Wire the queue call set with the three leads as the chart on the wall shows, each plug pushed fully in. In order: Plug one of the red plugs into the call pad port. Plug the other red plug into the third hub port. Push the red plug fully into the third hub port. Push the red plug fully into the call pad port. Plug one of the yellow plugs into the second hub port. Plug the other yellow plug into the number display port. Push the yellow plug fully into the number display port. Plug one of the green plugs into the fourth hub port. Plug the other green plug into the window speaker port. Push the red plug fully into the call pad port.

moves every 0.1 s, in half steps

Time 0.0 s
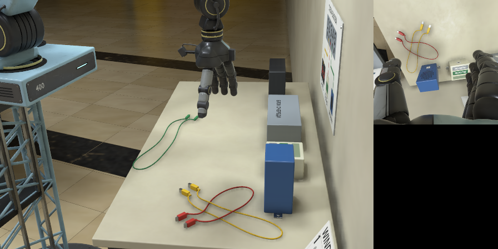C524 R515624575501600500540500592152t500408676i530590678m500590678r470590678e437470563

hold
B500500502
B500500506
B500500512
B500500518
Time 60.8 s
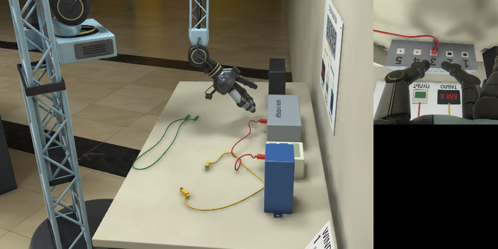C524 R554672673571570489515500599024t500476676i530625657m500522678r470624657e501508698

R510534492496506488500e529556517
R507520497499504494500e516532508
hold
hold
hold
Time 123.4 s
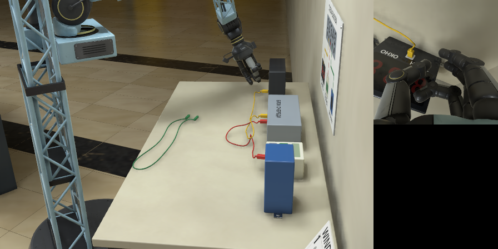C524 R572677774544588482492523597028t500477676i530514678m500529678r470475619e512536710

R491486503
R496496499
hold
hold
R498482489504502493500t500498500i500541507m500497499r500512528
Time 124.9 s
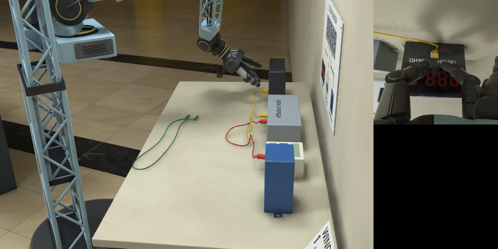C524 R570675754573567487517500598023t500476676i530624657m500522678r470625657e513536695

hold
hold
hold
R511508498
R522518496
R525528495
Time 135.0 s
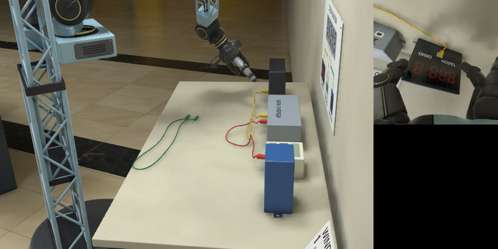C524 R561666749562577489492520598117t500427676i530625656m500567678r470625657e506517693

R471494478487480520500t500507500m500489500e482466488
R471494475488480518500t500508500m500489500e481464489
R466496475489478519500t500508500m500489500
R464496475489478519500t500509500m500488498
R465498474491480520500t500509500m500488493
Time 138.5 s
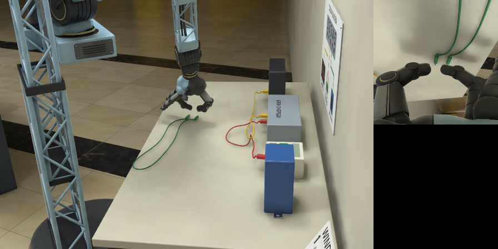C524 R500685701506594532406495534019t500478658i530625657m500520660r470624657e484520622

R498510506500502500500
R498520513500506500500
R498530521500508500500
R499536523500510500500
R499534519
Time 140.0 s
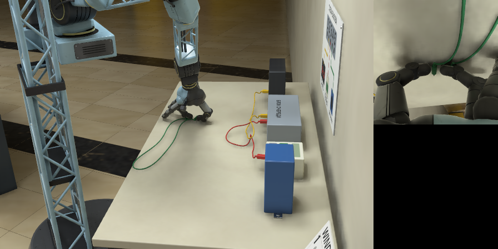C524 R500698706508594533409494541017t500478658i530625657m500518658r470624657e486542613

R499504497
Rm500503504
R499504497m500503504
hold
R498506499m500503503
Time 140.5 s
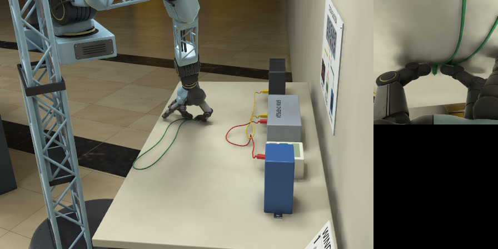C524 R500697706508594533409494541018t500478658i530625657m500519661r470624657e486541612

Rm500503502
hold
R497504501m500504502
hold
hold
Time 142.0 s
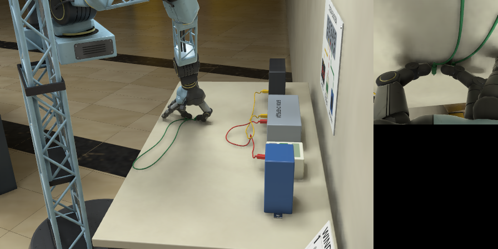C524 R500697706508594532409494541020t500478658i530625657m500521661r470624657e486542612

Rt500505500m500495500
Rm500495500
Rt500504500m500495500
Rt500503500m500496501
Rt500498500m500496501
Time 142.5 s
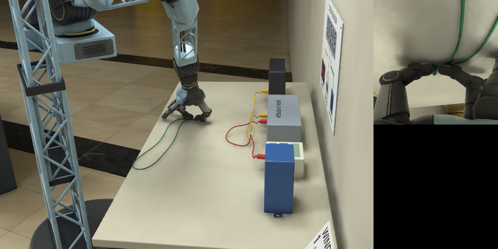C524 R500697706509594532409494541008t500483658i530625657m500514659r470624657e486542611

Rt500498500m500496501
Rm500496500
Rm500495500
Rm500495500
Rt500502500m500499500
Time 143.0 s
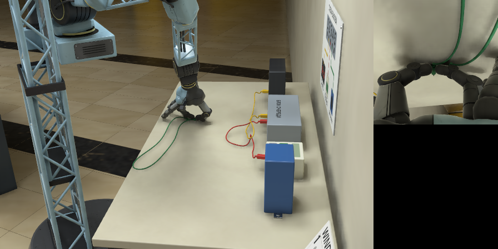C524 R499697706509594532409494541005t500480658i530625657m500508660r470624657e486542611

Rt500506498i500497503m500496497r500498502
R500502500i500494505m500495496r500497503
R500496500t500506497i500494505m500493496r500496503
R500490500t500506497i500495504m500492496r500497503
R499484502i500495504m500491495r500497502
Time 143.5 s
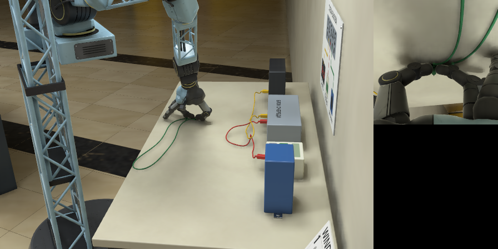C524 R500696706509594532409495541004t500482658i530619662m500509660r470620661e485541612

R500478500t500507497i500493505m500490495r500494505
R500468500t500508496i500492505m500489494r500492506
R499460502i500492505r500492506
R500456500t500509495i500492505m500487493r500494504
R501460498i500492505m500487492r500494504
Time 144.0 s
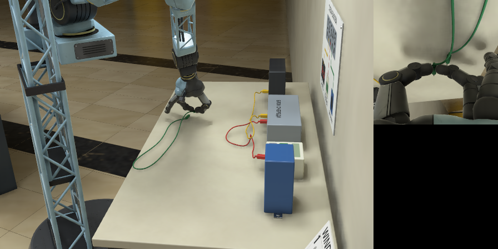C524 R500687706509594532409495541004t500482659i530608669m500509661r470611668e483530615

R498476499t500510495i500492505m500486492r500494504
Ri500492504r500493504
hold
Ri500495502m500485491r500496502
R500502500t500510494r500496502
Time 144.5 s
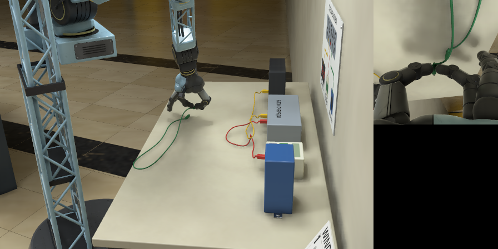C524 R499684706509594532409495541004t500483659i530597675m500510661r470602673e483526616

R500518500i500497501r500496502
R500538500
R500546500r500496501
R499542502
R500534500r500497501
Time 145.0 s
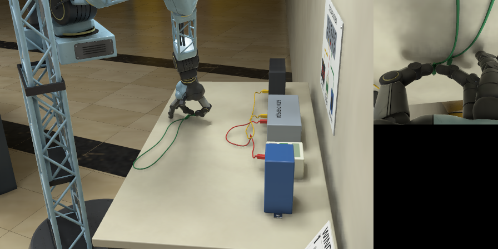C524 R499693706509594532409495541004t500483659i530594676m500510661r470596675e485537613

R500524500
R502516501t500512493m500483489
R499516502t500513492m500480487
R497514501t500515491i500496502m500477485
Rt500516490i500496502m500476483
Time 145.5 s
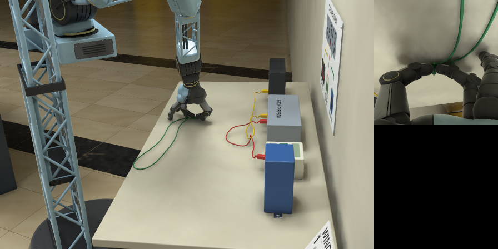C524 R500696706506594533409491541004t500483659i530600673m500510661r470595676e488537616

Rt500517489i500497502m500475482
Rt500518489m500474482r500501500
Ri500498501m500474481r500502499
Rt500514491i500502500m500480486r500507497
Rt500504495i500508496m500495493r500517491
Rt500496498i500515491m500508498r500521487
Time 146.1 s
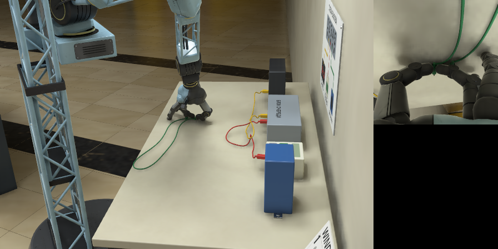C524 R500696706506594533409492541004t500483659i530605671m500510661r470603672e488538616

Rt500494499m500511499r500520485
Rt500493501i500510493m500512501r500512490
Rt500496500i500510492m500506501r500508493
Ri500511491r500504497
Ri500506495
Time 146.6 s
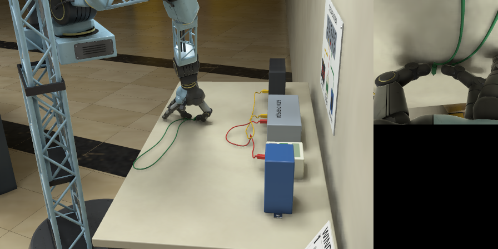C524 R499697706509594532409494541021t500477657i530624658m500521660r470624657e486542612

Ri500501499
hold
hold
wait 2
R502500501
R502500504
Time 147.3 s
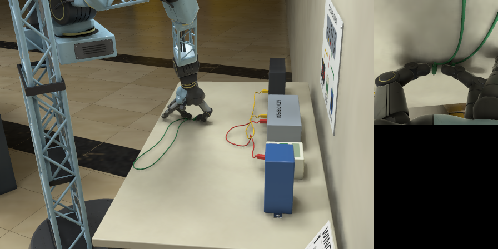C524 R500697706509594532409495541021t500477657i530624657m500521660r470625657e486542611

hold
hold
Rm500499500
hold
hold
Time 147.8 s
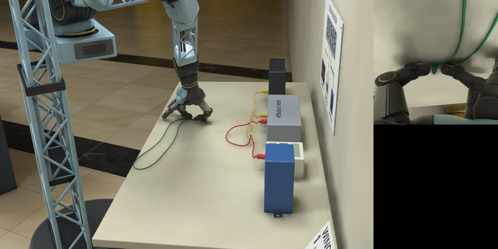C524 R500697706509594532409495541021t500477657i530624657m500520660r470625657e486542612

hold
R498502499
R497502498
R498502496
Rm500501501
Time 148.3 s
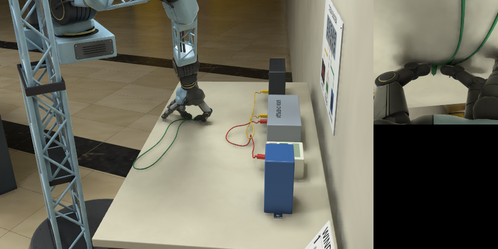C524 R499697706509594532409495541020t500477657i530624657m500520659r470625657e486542611

hold
hold
Rm500502501
R499502502
R501502503
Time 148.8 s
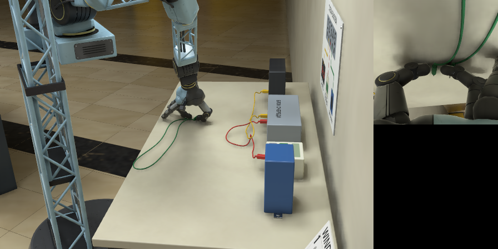C524 R499697706509594532409495541020t500477657i530624657m500520659r470625657e486542611

R499504504
R501504503m500502502
hold
hold
Rm500503502
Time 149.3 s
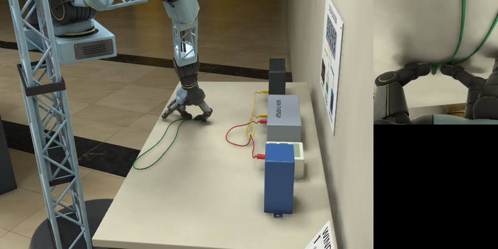C524 R499697706508594532409494541020t500477657i530624657m500520660r470625657e486542612

hold
hold
Rt500502500m500499501
Rt500505501m500496501
hold
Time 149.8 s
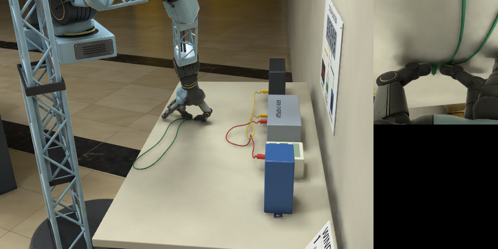C524 R499697706508594532409494541015t500479658i530624657m500517659r470625657e486542612

Rt500504500m500496501
Rt500504500m500496501
Rt500504500m500496501
Rt500504500m500496501
Rt500504499m500496500
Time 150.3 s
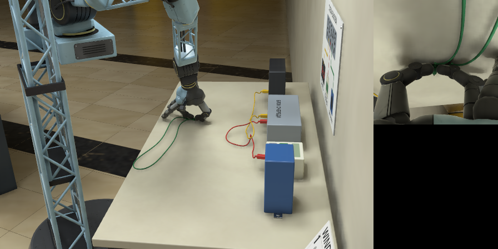C524 R499697706509594532409494541005t500484659i530624657m500512660r470625657e486542612

Rt500503498i500499501m500495498r500498501
R500504500t500504497i500496504m500494497r500496503
R500502500t500505497i500493506m500493496r500494505
R500496500i500494505m500492496r500495504
R500490500t500506497i500497502m500491496r500495504
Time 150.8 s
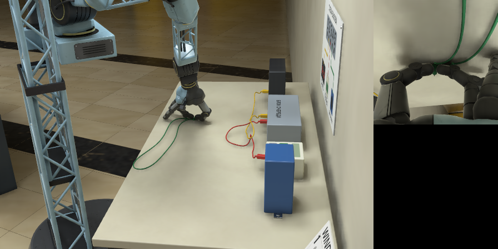C524 R499697706509594532409495541004t500484658i530618663m500511660r470618662e486542612

R500484500t500506496i500496503m500491495r500494504
R500478500t500507496i500495504m500490494r500494504
R500468500i500492506m500489494r500494505
R499460502t500508495i500492505m500488493r500494504
R500456500i500494504m500487493r500492505
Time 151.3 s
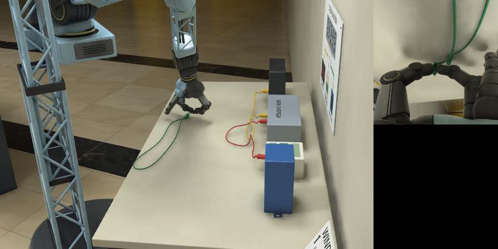C524 R499688706509594532409495541004t500484659i530609669m500511660r470609668e484533614

R500460500t500509495i500493504m500486492r500492505
R500478500i500492504r500492505
R500494500i500493504r500492504
Ri500493503r500494503
R500500500i500494503r500495502
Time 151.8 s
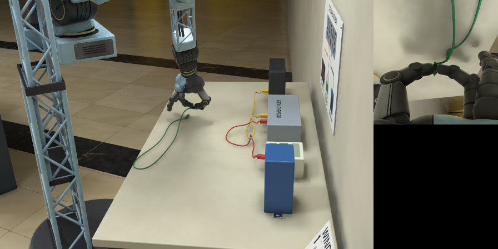C524 R500684706509594532409495541004t500484659i530598674m500511660r470598675e483526616

Ri500512493r500512493
Ri500516491r500516491
Ri500516490r500516490
Ri500515489r500515489
Ri500514489r500514489
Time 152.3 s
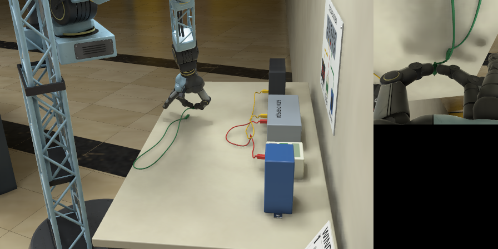C524 R499684706509594532409495541004t500484659i530619662m500511660r470618662e483526616

hold
hold
hold
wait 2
R512488489501508503500
R527476475502520508500
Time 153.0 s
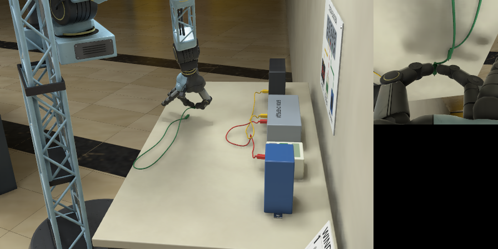C524 R501683704509594532411493545004t500484659i530626656m500511660r470626656e483524617

R537472463502530511500
R545476455504536512500
R542486459505534511500
R533494469504526508500
R526500472504522508500
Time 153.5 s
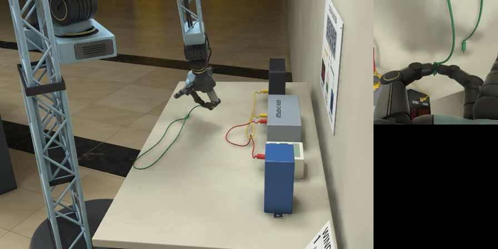C524 R511678694510594534429483568004t500484659i530626656m500511660r470626656e483508630

R529502469504524508500
R540502462504534508500
R545500451506540509500
R548500443510542510500
R551502445510544510500e508508503
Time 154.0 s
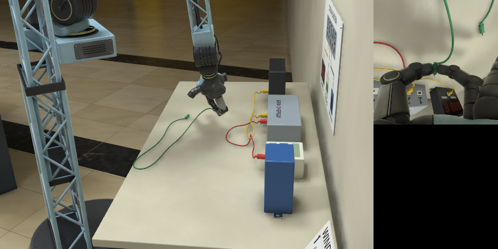C524 R523678682514592537458472586004t500484659i530626656m500511660r470626656e489502650

R551502445512546508500
R553502444513546506500
R556506446514544505500
R560512447515544503500
R567522444513542502500
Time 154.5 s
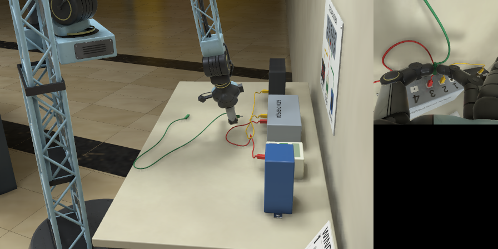C524 R539680667526588541499458591004t500484659i530626656m500511660r470626656e491508645

R570530446512536501500e511550459
R562532462508528498500e510548463
R546524475507520497500e508538474
R523512487e503520485
hold
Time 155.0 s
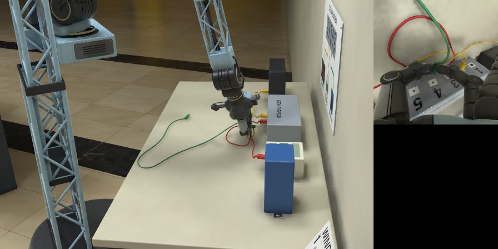C524 R551686659533585541515452586004t500484659i530626656m500511660r470626656e494518638

R500500500498502499500
hold
hold
R509500497502500497500
R519500493503500495500
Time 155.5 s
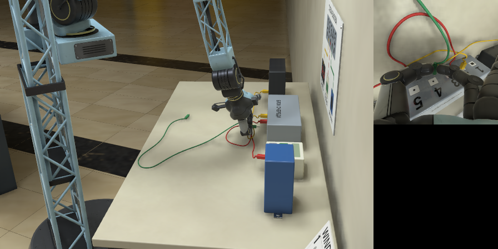C524 R553686659535584541515451586004t500484659i530626656m500511660r470626656e493518637

R523500491505500496500
R523502494505502496500
R519500496
R515500496
R512498496
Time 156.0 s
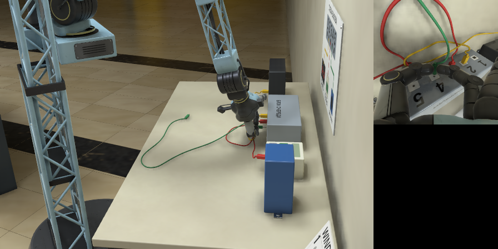C524 R558686657537582543515449585004t500484659i530626656m500511660r470626656e494521636

R508500498
R506500499
R506500499
hold
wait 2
R504500501
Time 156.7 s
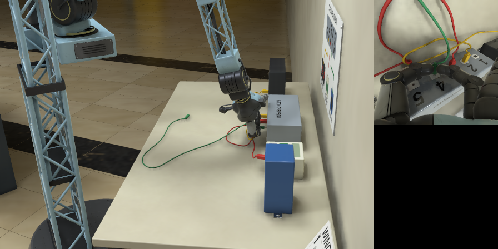C524 R559686657537582543515449585004t500484659i530626656m500511660r470626656e495521637

R507500500
R508500498
R508498498
hold
hold
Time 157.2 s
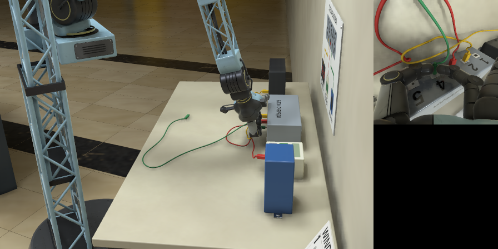C524 R560686657537582543515449585004t500484659i530626656m500511660r470626656e495522637

R504500501
hold
Rt500507496m500489494
Rt500502499m500496498
Rt500499500m500501500
hold
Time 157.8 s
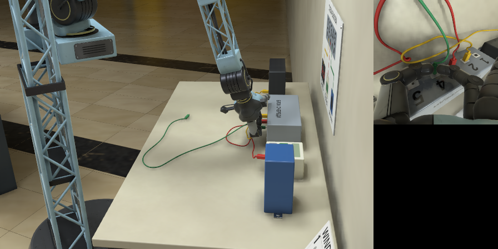C524 R561686657537582543515449585004t500484659i530626656m500511660r470626656e495522638

Rt500498500
Rm500502500
Rt500496500m500504500
Rt500494500i500499501m500508500r500499501
Rt500495499
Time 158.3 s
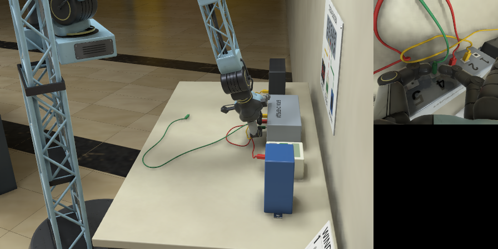C524 R561686657537582543515449585015t500479659i530626656m500517660r470626656e495522638

Rt500497499
hold
hold
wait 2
R500500500499500497500
R498504503500502493500
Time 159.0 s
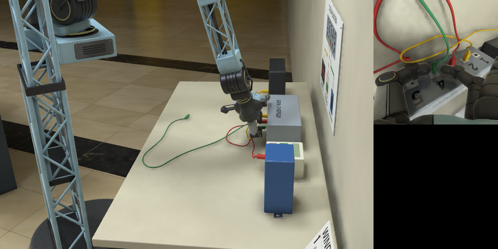C524 R561686657538582543514449585020t500477658i530625657m500520660r470625657e495522637

R494508506502506489500e479514452
R493508507503508488500e474518442
R493508507502506487500e477520448
R497504505501504491500
hold
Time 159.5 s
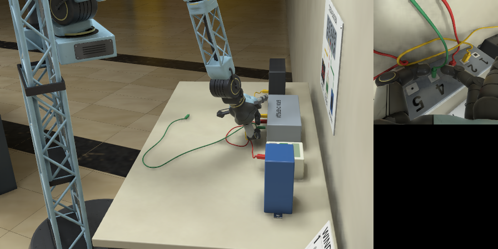C524 R560688659548577542514446583020t500477658i530625657m500520660r470625657e490526626

R500500500501500498500
R500500500
hold
Rt500502500m500498499
Rt500506500m500495499
Rm500495500
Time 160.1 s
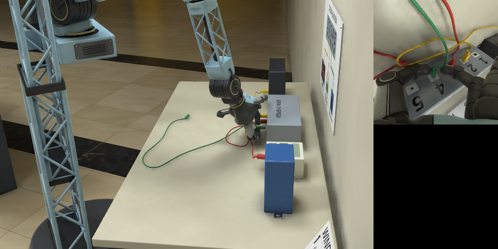C524 R560688659548577542513446583017t500479658i530625657m500519660r470625657e490526626

Rt500499500m500495500
Rt500498500m500495500
Rm500494500
Rm500494500
Rm500494499
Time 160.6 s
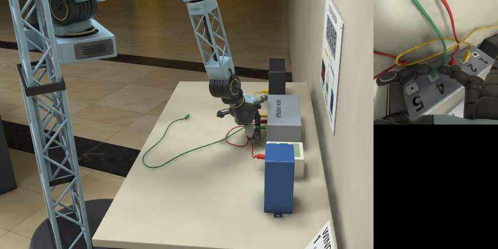C524 R560688659548577542514446583012t500478658i530625657m500513661r470625657e490526626

Rm500493499
Rm500493499
Rm500493499
Rt500503499m500497498
Rt500510496i500498502m500487492r500497502
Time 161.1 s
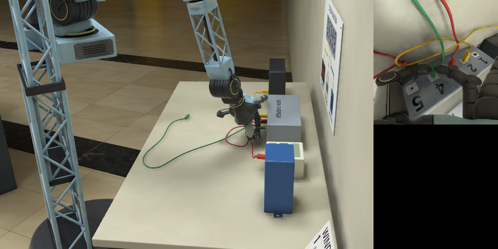C524 R560688659548577542514446583008t500477658i530625657m500509662r470625657e490526626

Rt500516492i500494505m500478484r500494505
Rt500520489i500491508m500472478r500493506
Ri500492507m500472479r500492506
Ri500492506r500492506
Ri500492506r500492506
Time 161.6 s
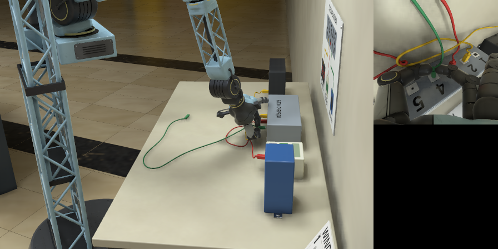C524 R560688658548577542514446583004t500481657i530614666m500508661r470615665e490526625

Rr500492505
Ri500506495r500508494
Ri500506496r500514489
Ri500506495r500515488
Ri500506495
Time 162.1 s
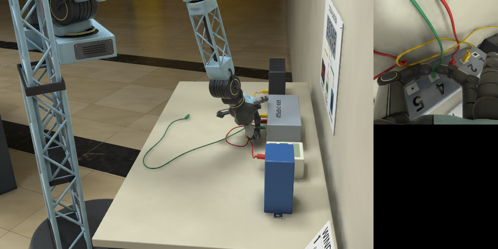C524 R560688658548577542514446583004t500481657i530613667m500508661r470622659e490526625

Ri500508493r500504496
Ri500512490
hold
hold
hold
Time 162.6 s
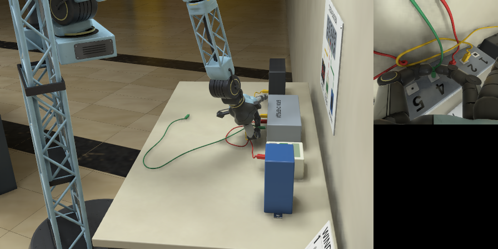C524 R560688658548577542514446583004t500481657i530626655m500508661r470626655e490526625

hold
R503498502501502506500
R508496503502506511500
R509496501
R511498498
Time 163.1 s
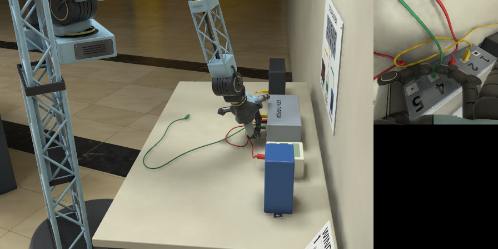C524 R560688659545579542519446582004t500481657i530627655m500508660r470626655e491525627

R514498497
R516498498
R517498500
R516500498
hold
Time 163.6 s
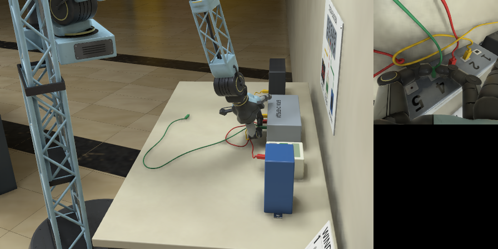C524 R562688658545579542519446582004t500481657i530627655m500508660r470626655e491525628

hold
R508498498
R504498501
R504498501
R503498499
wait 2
